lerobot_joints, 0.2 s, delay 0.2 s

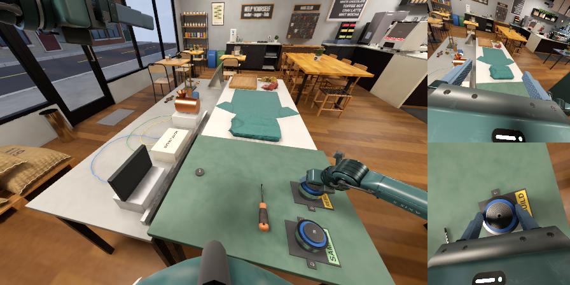R joints 35 71 -53 108 -135 62 58, 481 -401 72, 47 -14 -87, -29 -96 0, 70. L joints 80 51 -30 121 -116 71 34, 491 176 575, 87 -47 -17, -47 -88 1, 110. Torso joints 469. Base. Camera 116 0 570, 79 0 -62, 0 -100 0
{"right_j1.pos": 34.6, "right_j2.pos": 70.8, "right_j3.pos": -53.0, "right_j4.pos": 107.7, "right_j5.pos": -135.5, "right_j6.pos": 61.7, "right_j7.pos": 58.4, "right_grip.pos": 64, "left_j1.pos": 79.9, "left_j2.pos": 51.4, "left_j3.pos": -30.2, "left_j4.pos": 121.3, "left_j5.pos": -115.7, "left_j6.pos": 71.5, "left_j7.pos": 34.0, "left_grip.pos": 100, "t1.pos": 469.5, "forward.pos": 0.0, "left.pos": 0.0, "turn_left.pos": 0.0}

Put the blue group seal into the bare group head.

{"right_j1.pos": 34.5, "right_j2.pos": 70.7, "right_j3.pos": -53.1, "right_j4.pos": 107.5, "right_j5.pos": -135.8, "right_j6.pos": 61.5, "right_j7.pos": 58.5, "right_grip.pos": 77, "left_j1.pos": 79.9, "left_j2.pos": 51.4, "left_j3.pos": -30.3, "left_j4.pos": 121.3, "left_j5.pos": -115.7, "left_j6.pos": 71.5, "left_j7.pos": 34.0, "left_grip.pos": 100, "t1.pos": 469.5, "forward.pos": -0.2, "left.pos": 0.2, "turn_left.pos": 0.0}
